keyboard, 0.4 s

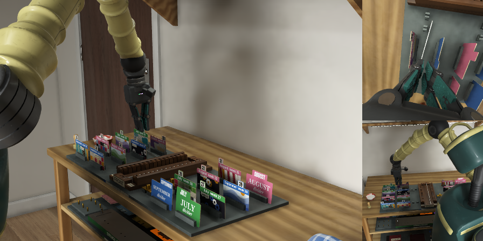R -144 428 1701, 9 100 5, -88 10 -46, 8. Camera 541, 0 24 97, 100 2 0

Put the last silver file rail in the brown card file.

> a3 w8 q1
